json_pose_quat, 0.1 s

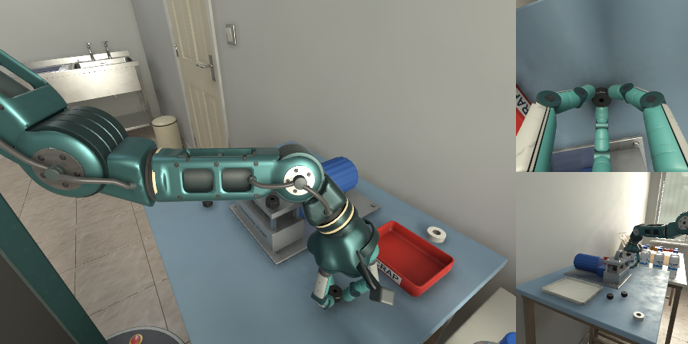R 597 181 20, 0 0 -100, -100 -8 0, 21, tips 0 -19 152, 16 9 152, -17 10 152. Base. Camera 591 -112 435, -32 79 -52, 94 33 -6
{"arm": {"position": [0.597, 0.181, 0.020], "rotation": [0.001, -0.733, 0.680, 0.001], "gripper": 0.021, "thumb": [0.000, -0.019, 0.152], "index": [0.016, 0.009, 0.152], "middle": [-0.017, 0.010, 0.152]}, "base": [0.000, 0.000, 0.000]}

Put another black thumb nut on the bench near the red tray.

{"arm": {"gripper": 0.024, "thumb": [0.000, -0.021, 0.152], "index": [0.017, 0.010, 0.152], "middle": [-0.018, 0.011, 0.152]}}
